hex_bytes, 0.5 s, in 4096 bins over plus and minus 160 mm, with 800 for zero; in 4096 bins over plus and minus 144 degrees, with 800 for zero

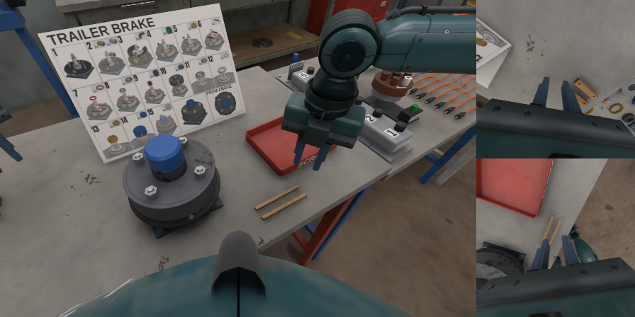R 130 323 284, 0 100 0, 91 0 -41, 25. L -436 324 283, 0 100 0, -53 0 -85, 25. Base. Camera 450, 0 75 66, 100 0 0

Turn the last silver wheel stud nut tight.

done
